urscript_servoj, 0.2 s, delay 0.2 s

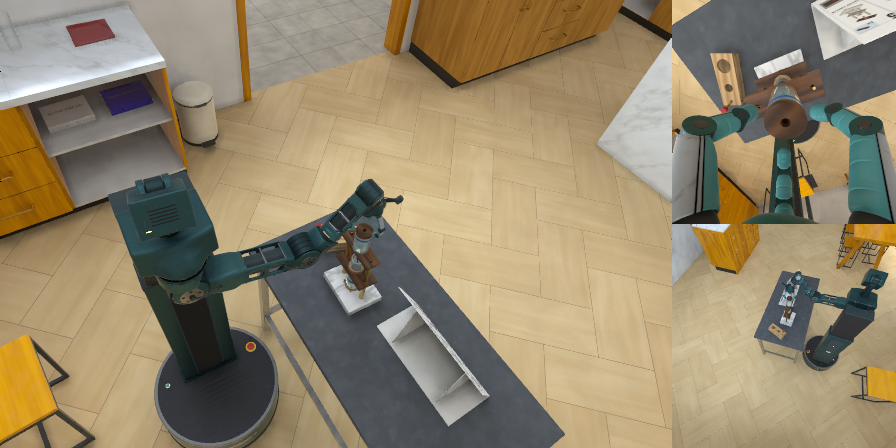R joints -87 74 65 27 -106 152, 68 589 411, 2 -1 -100, 65 -76 2, 70, tips 0 -43 152, 37 22 152, -38 22 153. Torso joints 613. Base. Camera 784 -53 1640, -49 36 -79, 49 87 9
servoj([-1.5159, 1.2975, 1.1264, 0.4631, -1.8556, 2.6459])
rq_move(134)
set_thumb([0.000, -0.043, 0.152])
set_index([0.037, 0.022, 0.152])
set_middle([-0.038, 0.022, 0.153])
set_torso([0.613])
set_base([0.000, 0.000, 0.0000])

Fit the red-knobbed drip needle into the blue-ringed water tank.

servoj([-1.6473, 1.2469, 1.2776, 0.4067, -1.7971, 2.6984])
rq_move(181)
set_thumb([0.000, -0.028, 0.150])
set_index([0.021, 0.012, 0.149])
set_middle([-0.020, 0.012, 0.148])
set_base([0.000, 0.000, 0.0003])
